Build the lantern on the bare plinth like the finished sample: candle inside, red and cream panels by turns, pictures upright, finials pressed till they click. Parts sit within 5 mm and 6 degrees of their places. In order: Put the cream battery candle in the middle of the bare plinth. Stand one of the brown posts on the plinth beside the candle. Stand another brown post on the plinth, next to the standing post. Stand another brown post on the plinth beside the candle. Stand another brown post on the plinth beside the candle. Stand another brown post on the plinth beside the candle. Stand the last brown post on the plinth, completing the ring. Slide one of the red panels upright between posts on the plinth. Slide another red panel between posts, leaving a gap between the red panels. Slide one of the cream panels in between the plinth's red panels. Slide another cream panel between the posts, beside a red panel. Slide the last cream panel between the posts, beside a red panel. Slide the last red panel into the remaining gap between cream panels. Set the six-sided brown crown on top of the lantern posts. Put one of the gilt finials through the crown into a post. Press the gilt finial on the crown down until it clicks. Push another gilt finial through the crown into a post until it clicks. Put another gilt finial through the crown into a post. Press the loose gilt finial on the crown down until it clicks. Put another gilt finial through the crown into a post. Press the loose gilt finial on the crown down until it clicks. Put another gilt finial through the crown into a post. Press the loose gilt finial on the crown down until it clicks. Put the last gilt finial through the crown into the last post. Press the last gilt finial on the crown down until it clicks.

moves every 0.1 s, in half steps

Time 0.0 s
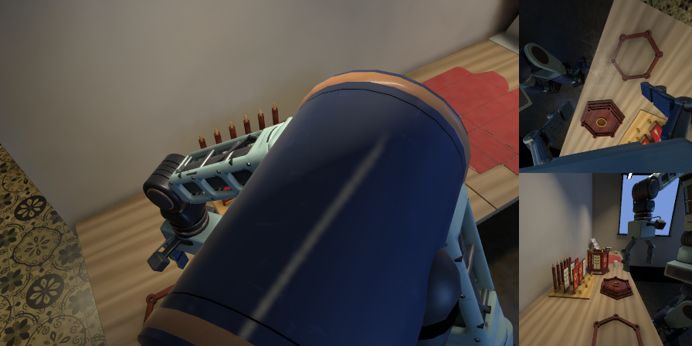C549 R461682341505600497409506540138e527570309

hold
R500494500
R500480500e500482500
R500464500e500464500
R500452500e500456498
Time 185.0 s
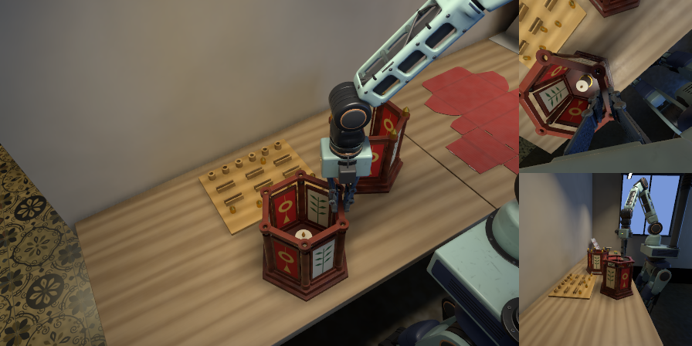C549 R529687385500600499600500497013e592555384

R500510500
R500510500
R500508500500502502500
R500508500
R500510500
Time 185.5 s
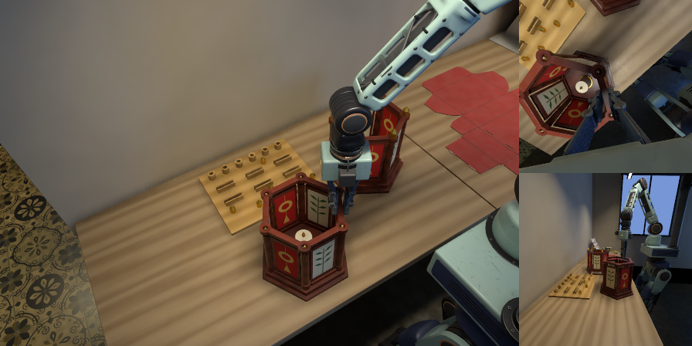C549 R529690385499600499600501496013e591556385

R500510500
R500510500
R500510500
R500508500
hold
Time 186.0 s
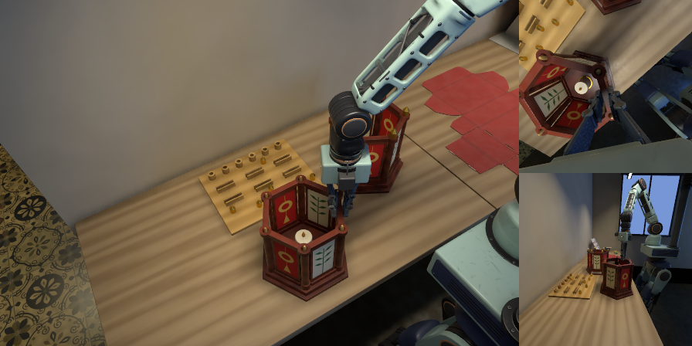C549 R529692385499600499600501496013e589557386

R500500500
hold
hold
hold
hold
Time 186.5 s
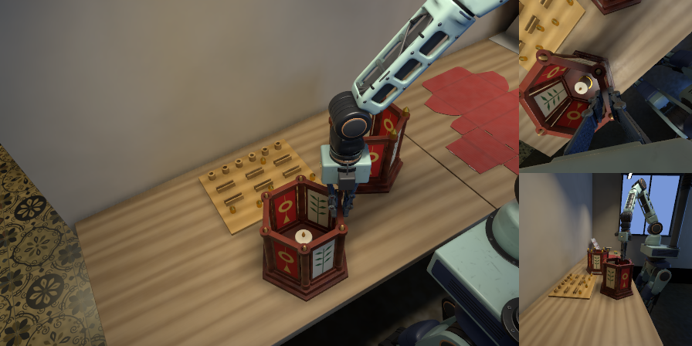C549 R529692385499600499600501496013e589557386

hold
R500500500500500500510
hold
hold
hold
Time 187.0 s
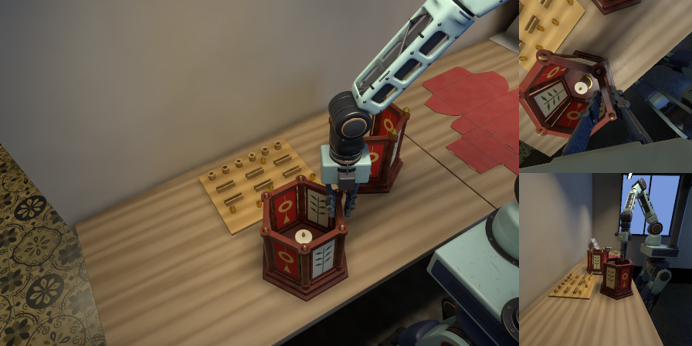C549 R529692385499600499600501496024e589557386

hold
hold
hold
hold
R500498500
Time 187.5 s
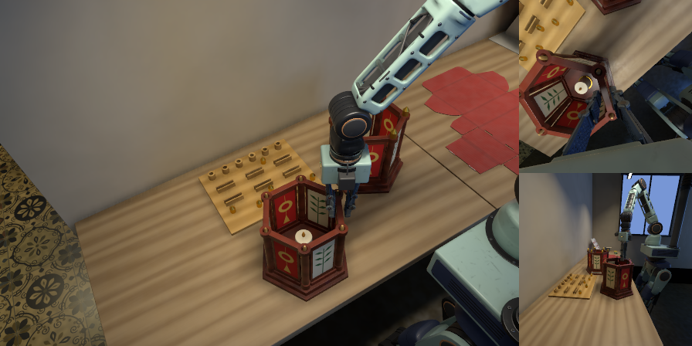C549 R529692385499600499600501496024e589557386

R500494500
R500490500500500500517
R500480500
R500468500
R500458500
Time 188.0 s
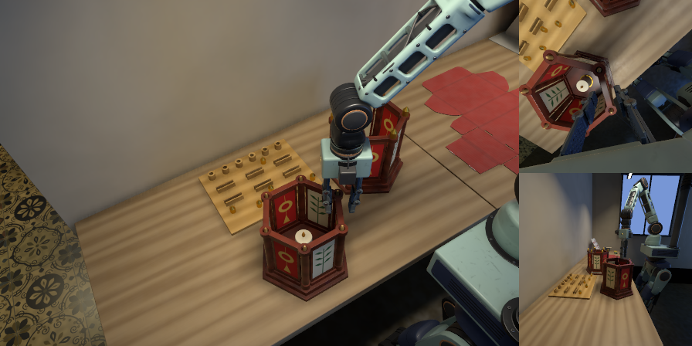C549 R529686385499600499600501496041e592555384

R500448502500500498496
R488456512
R470476526
R450492544
R432496558
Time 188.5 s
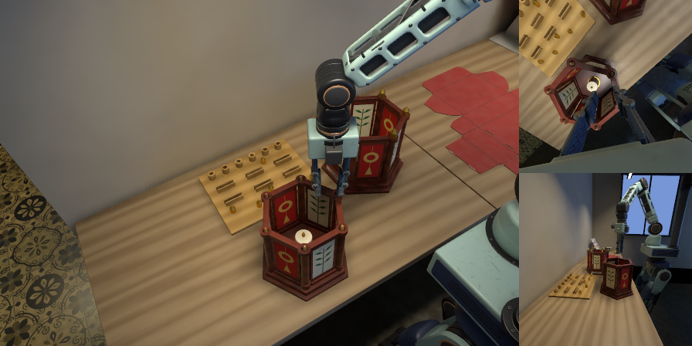C549 R523678390500600499600500496037e593555384

R424498564
R422498568
R422502568502500502500
R422506568
R424518566
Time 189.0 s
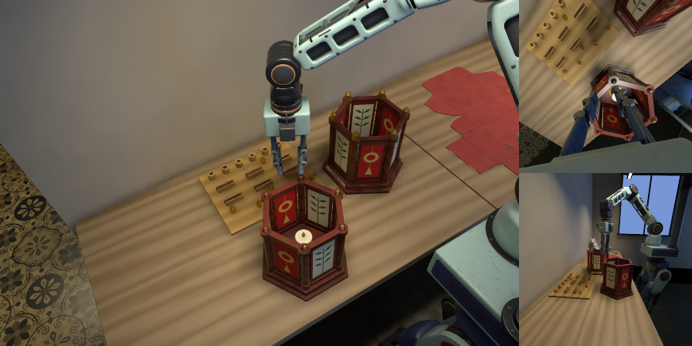C549 R500679411500600499600500496037e580568399

R428538562
R438560554
R452578542
R462588532
R466594528
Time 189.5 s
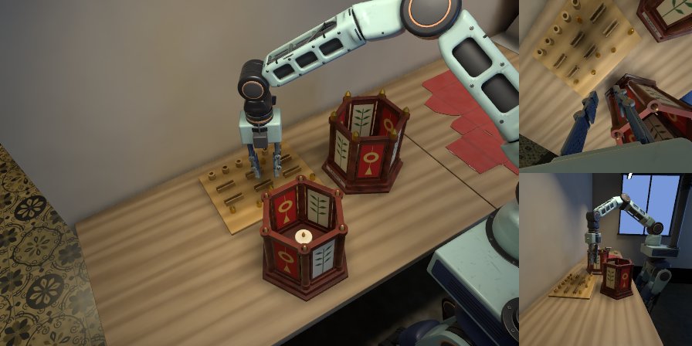C549 R486699423501600499600499496037e564587408

R468594526
R470596524
R472592522
R474584522
R480568516
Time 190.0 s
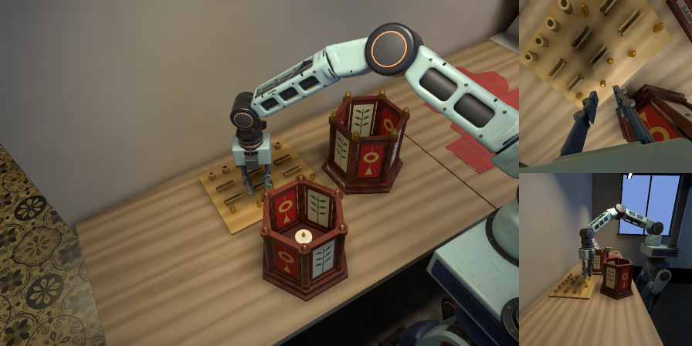C549 R479723429501600499600499496037e553607411

R490548510
R494526504
R498510500
R500502500
hold
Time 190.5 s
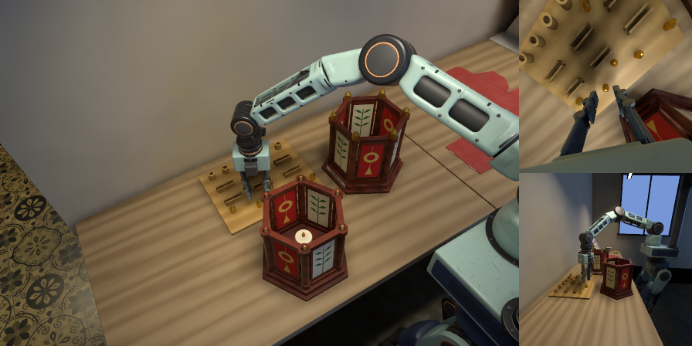C549 R478728430500600500600500496037e551613411

hold
R500508498
R500520498
R500534498
R500544500
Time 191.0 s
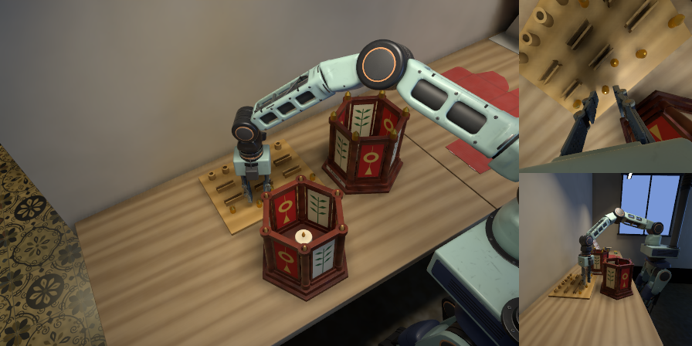C549 R478734430500600500600500496037e550615412

R500540500
R500532498
R498518500500500502500
hold
hold
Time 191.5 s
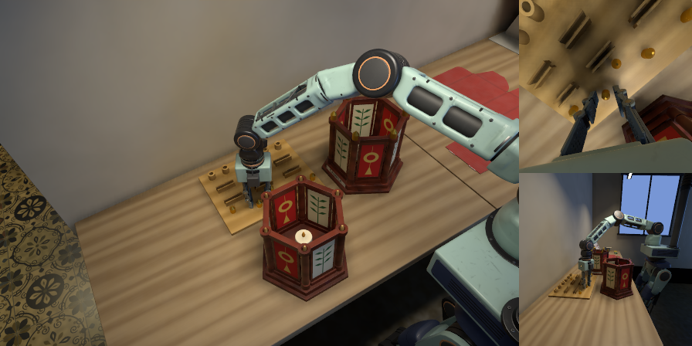C549 R478740430500600500600500496037e549620412

R500500500500500500473
R500500500
hold
hold
hold
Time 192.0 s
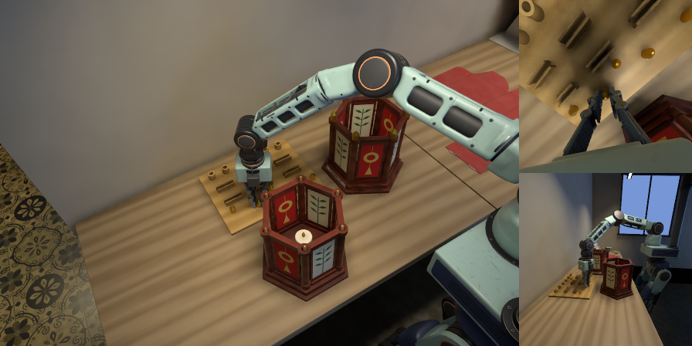C549 R478740430500600500600500496017e549620412

hold
hold
hold
R500482500
R502460498e510474504
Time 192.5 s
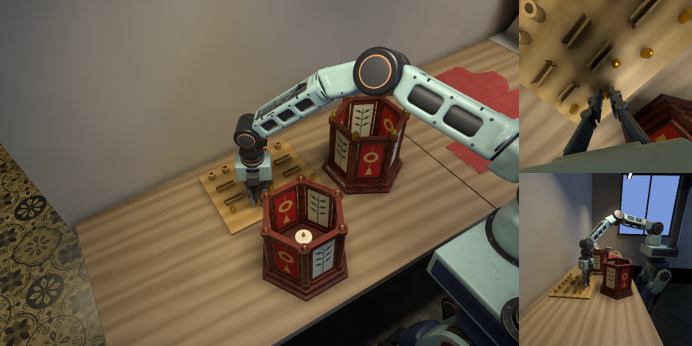C549 R478738430500600500600500496017e550619412

R506434488e518450502
R510418478e522434498
R512406472
R514402470
R514400470
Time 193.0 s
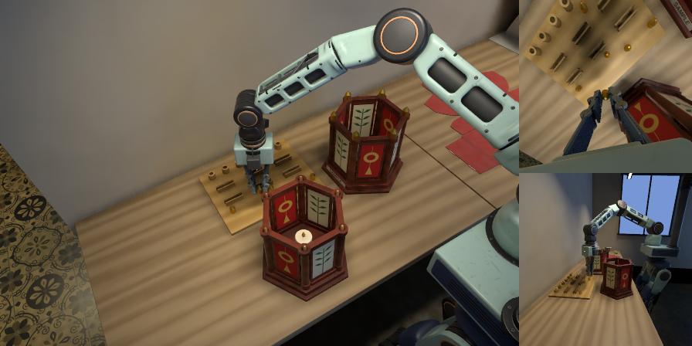C549 R481713423499600500600501496017e556601410

R514400468
R514402468
R514402466
R518406458
R522414446
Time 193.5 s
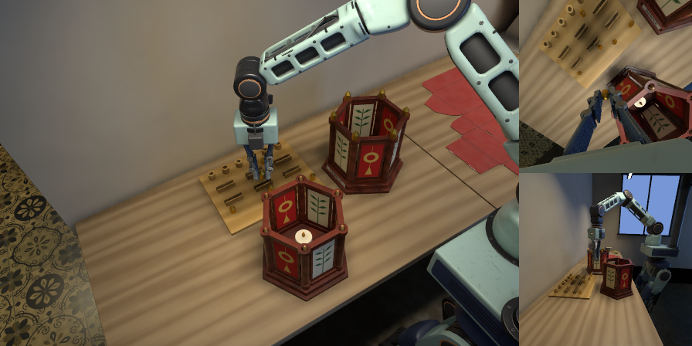C549 R485686413499600500600501496017e565582404

R530434430
R536458416
R538482408
R540496402e520464466
R540502402
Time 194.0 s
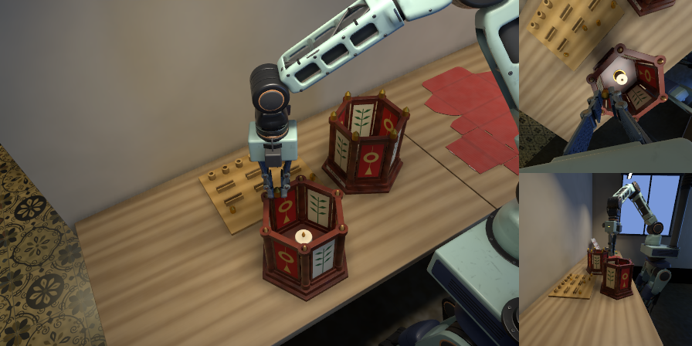C549 R495678389499600500600501496017e573567393

R542504402498500498500
R542504402
R540506406
R534506416
R528508434
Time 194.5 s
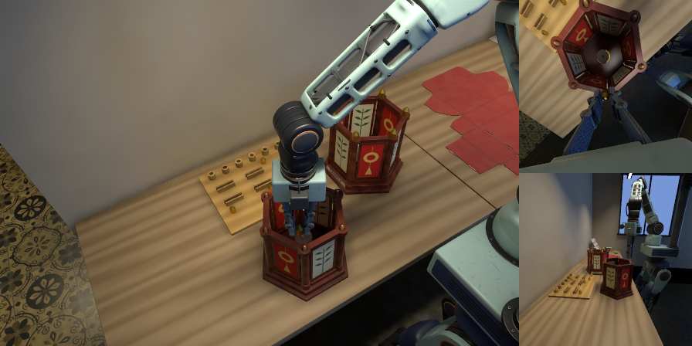C549 R505680366499600500600501496017e576559382

R516516462
R506522484
R500518496
hold
hold
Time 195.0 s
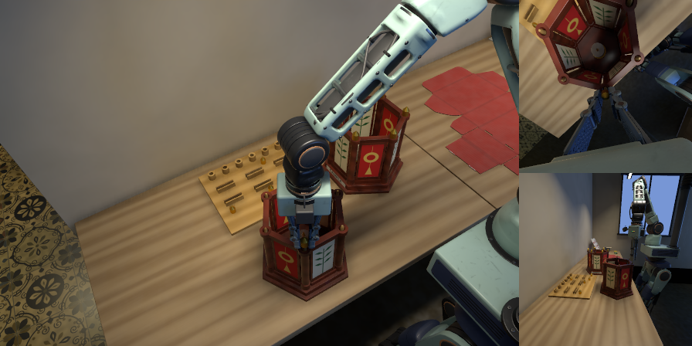C549 R507683361500600499600500496017e574560380

hold
R500502500
R500506502
R500510502
R500510500
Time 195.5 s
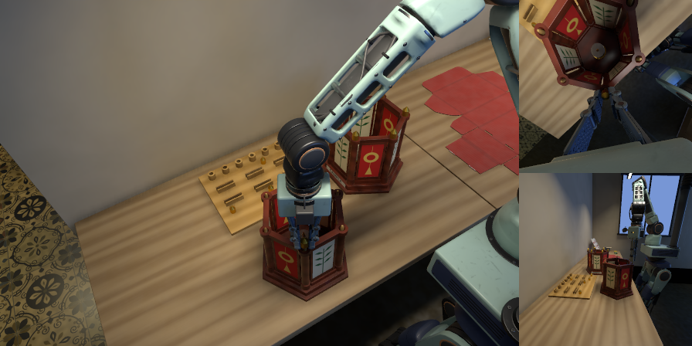C549 R507685361500600499600500496017e574560381

R500510500
R500510500
R500510500
R500510500
R498508500
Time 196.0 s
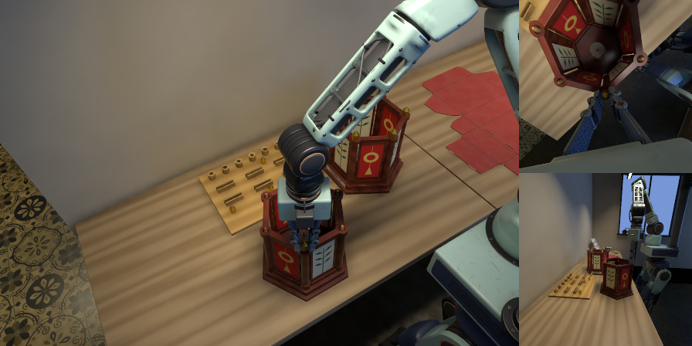C549 R507688361500600499600500496017e572561381

R498510500
R500510500
R502512500
R500516500
R500520500
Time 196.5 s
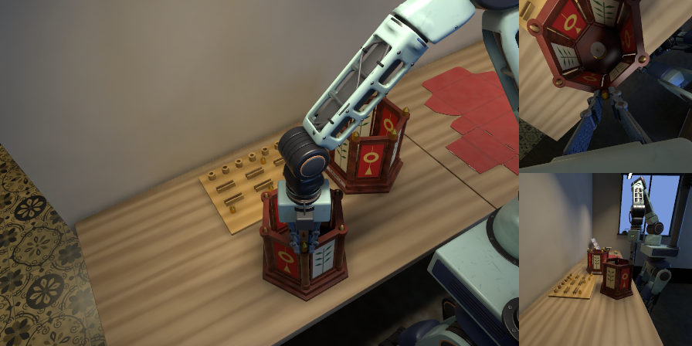C549 R507689361500600500600500496017e571562382

R500520500
R498500500
hold
R500502500
hold
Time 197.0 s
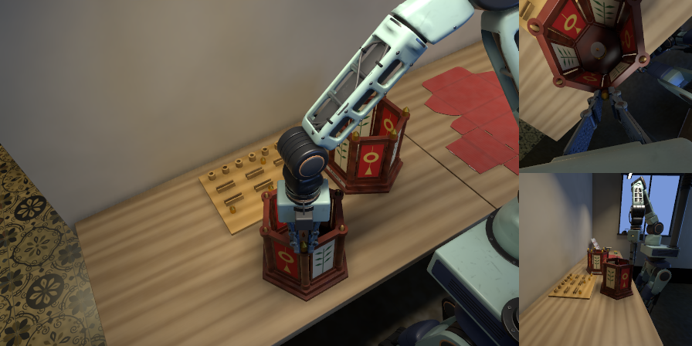C549 R507689361500600499600500496017e571562382

hold
hold
hold
R502506500
R500510500
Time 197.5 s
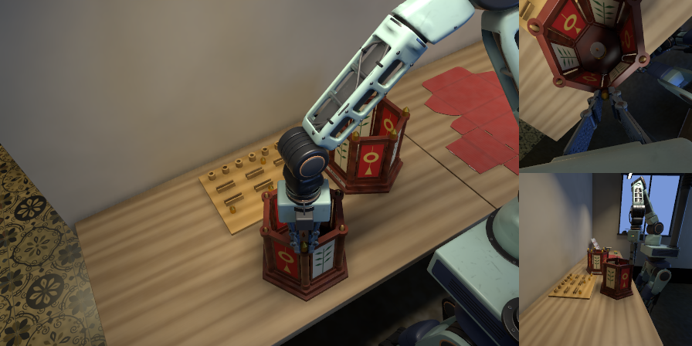C549 R507689361500600500600500496017e571562382

R500514500
R500518500
R500522500
R500526500
R498502500500500500500
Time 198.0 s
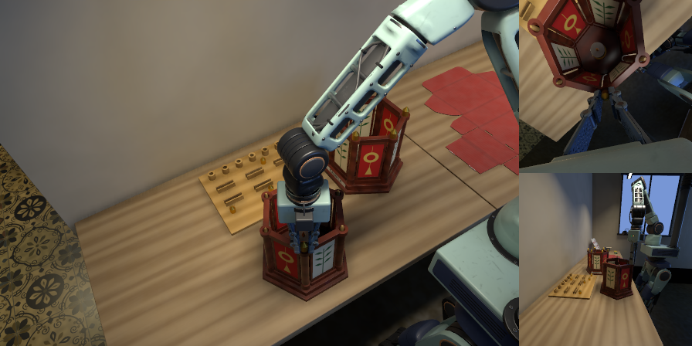C549 R507689361500600500600500496017e570562382

hold
hold
R502502500
hold
hold
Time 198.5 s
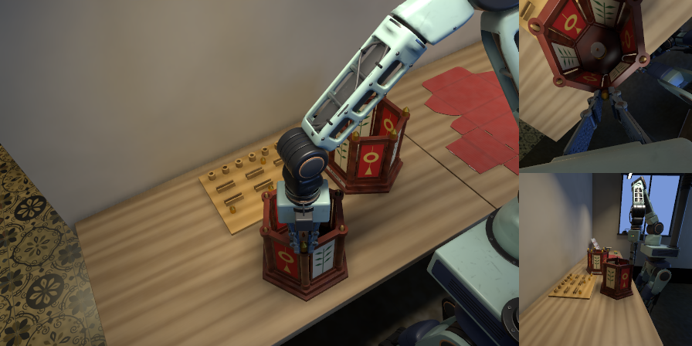C549 R506689361500600500600500496017e571562381

R502504500
R502506500498500500500
R500510500
R500514500
R500518500
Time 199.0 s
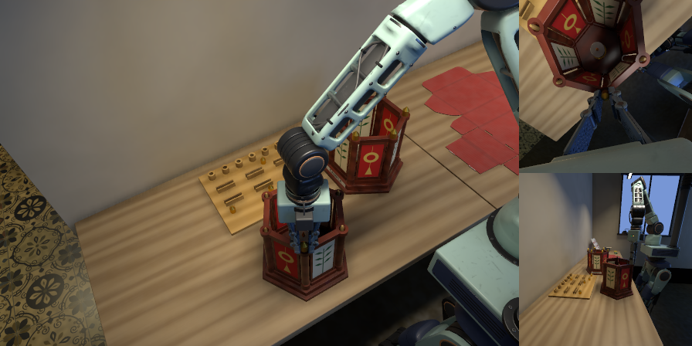C549 R507689361500600500600500497017e570562382

R500522500
R500528500
R500532502
R500534502
R498502500500500500500
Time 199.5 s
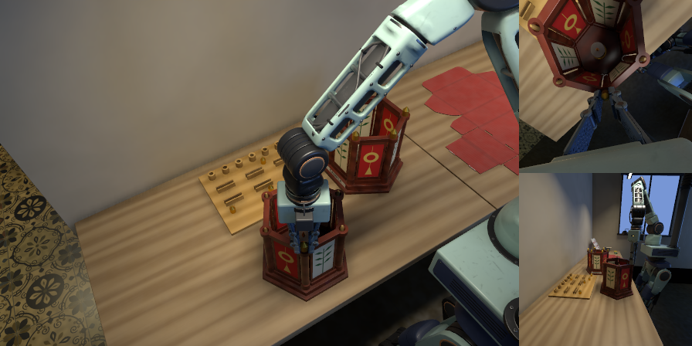C549 R507689361500600500600500497017e570562382

hold
hold
hold
hold
hold
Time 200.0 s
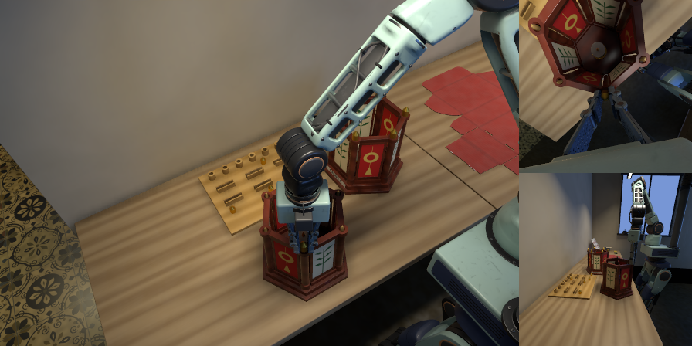C549 R506689361500600500600500497017e571562381

R500500500
hold
hold
hold
R500500500500500500510
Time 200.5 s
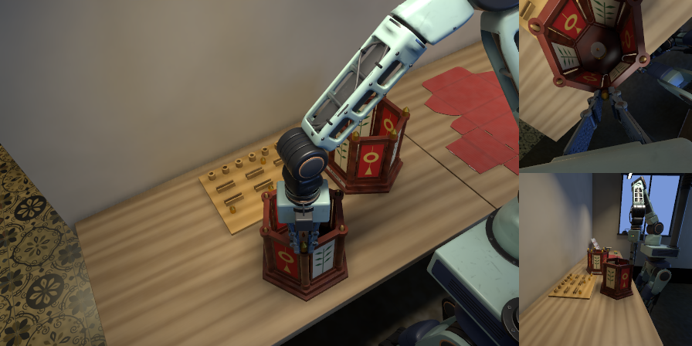C549 R506689361500600500600500497017e571562381

R500500500500500500508
hold
hold
R500502500
hold
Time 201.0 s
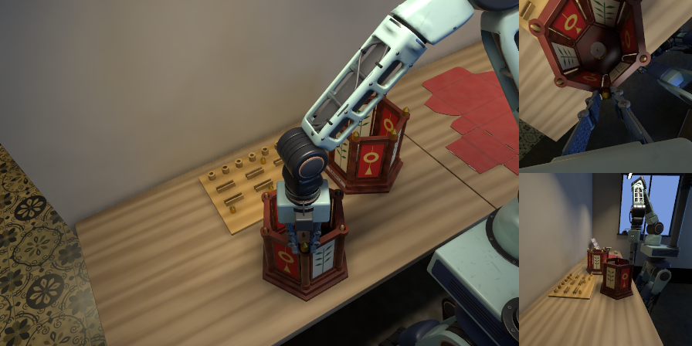C549 R506689361500600500600500497025e571562381

R502504502
R502502502498500500500
R502500500
R500496500
R500490500
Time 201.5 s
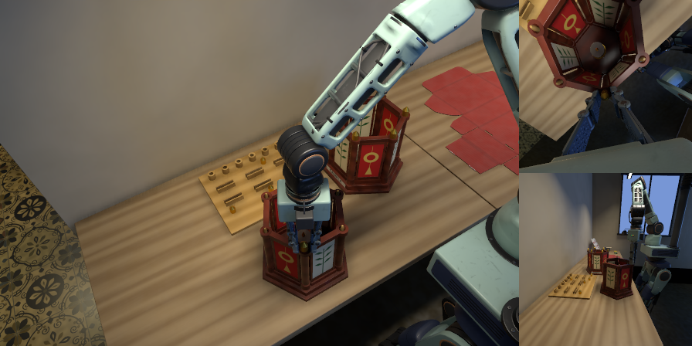C549 R507689361500600499600500497025e571562382

R500482500
R500478500
R500476500
R500480500
R500490500
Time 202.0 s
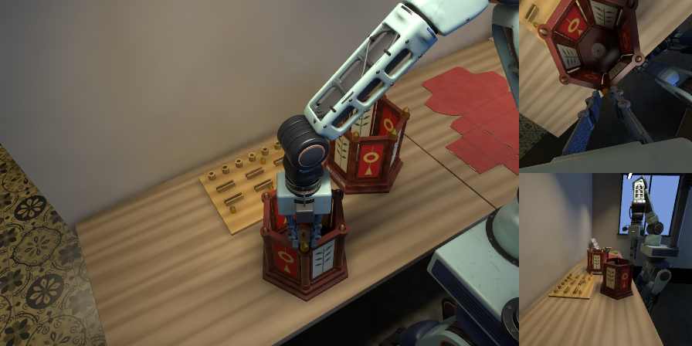C549 R507683361500600499600500497025e575559380

R500498500
hold
R500500500500500500487
hold
hold
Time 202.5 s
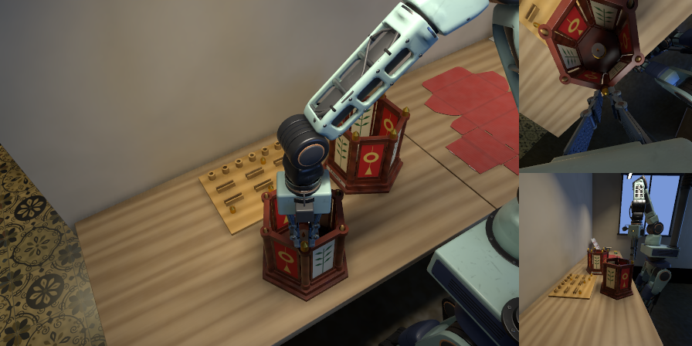C549 R507683361500600499600500497013e575559380

hold
hold
hold
R500502500
R500506500
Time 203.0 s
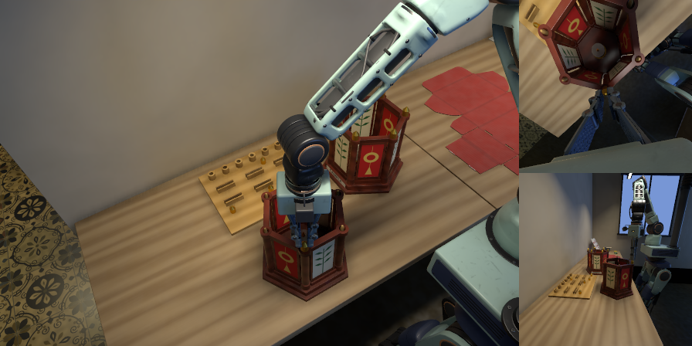C549 R507683361500600499600500497012e575559380

R500508500
R500510500
R500510500
R500514500
R500518500
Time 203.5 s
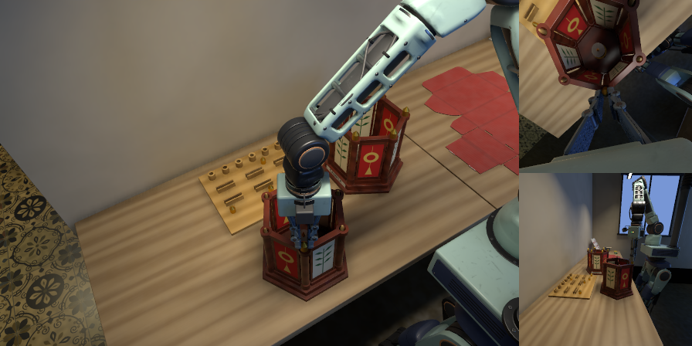C549 R507684361499600499600500497013e574560381

R498500500
R500498500
hold
hold
hold
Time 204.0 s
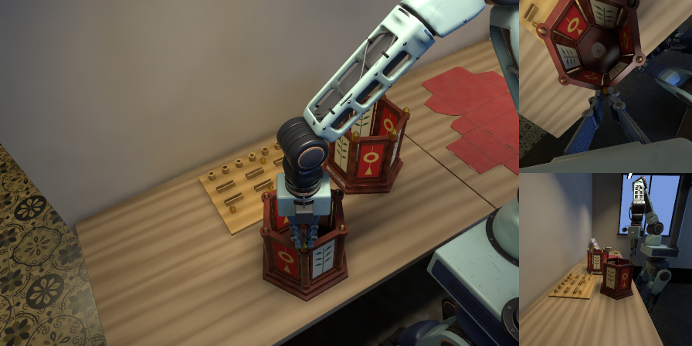C549 R507684361500600499600500497012e574560381

hold
R500502500500500500515
hold
hold
hold
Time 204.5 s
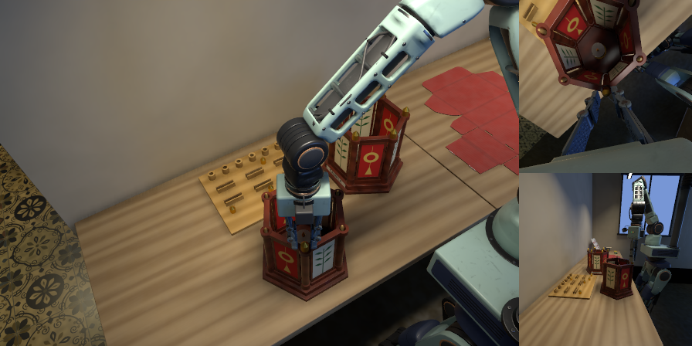C549 R507684361500600499600500497027e574560381

hold
R500498500
hold
hold
R500498500
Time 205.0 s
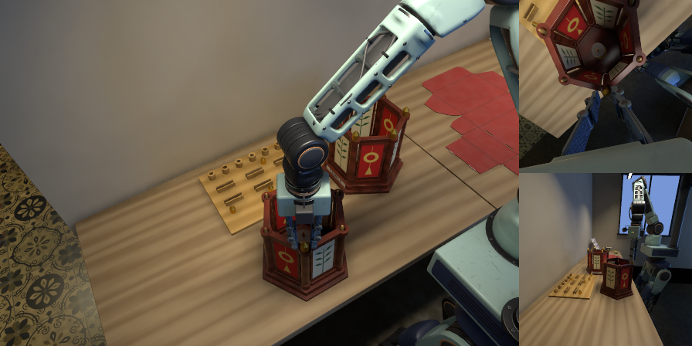C549 R507684361500600499600500497027e574560381

R500494500
R500490500500500500509
R500480500
R500468500
R500468514
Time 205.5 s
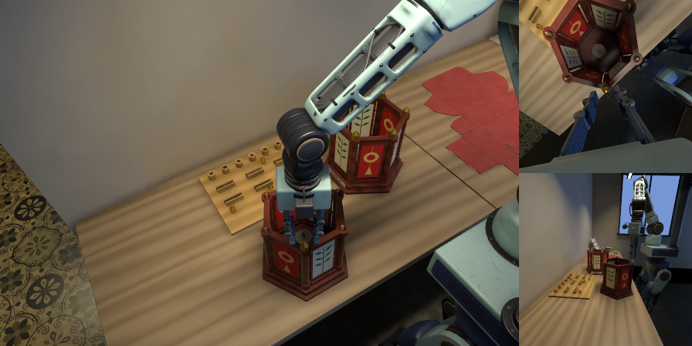C549 R507678361500600499600500497036e576558379

R498480532
R498492558
R496498582
R494500598
R494502604
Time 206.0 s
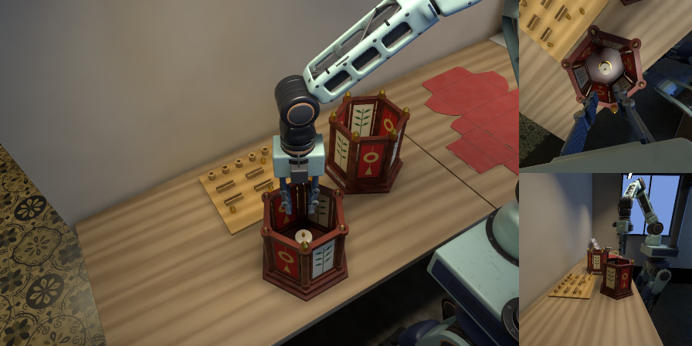C549 R505677381500600499600500497036e580559385

R494504606502500500500
R496504606
R494506606
R494508606
R494520602
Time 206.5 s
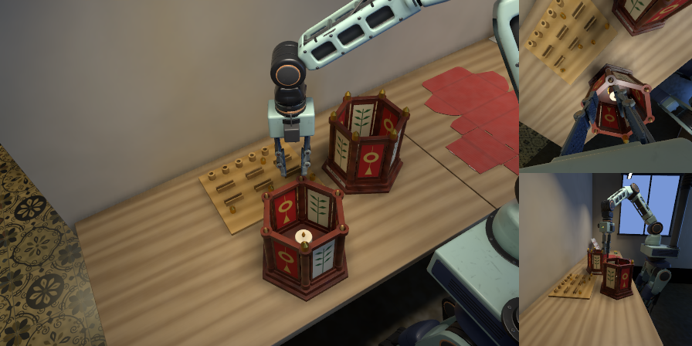C549 R504678408500600499600500497036e581566397

R494536598
R494558584
R496576570
R496588558
R496594550
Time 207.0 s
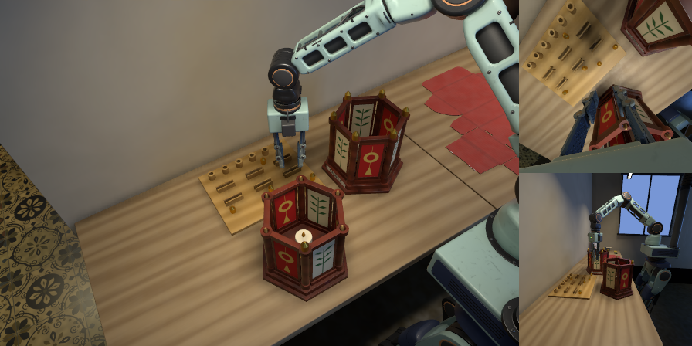C549 R503698431501600499600499497036e576580410

R496594544
R496596544
R496592542
R496586538502502502500
R498568528
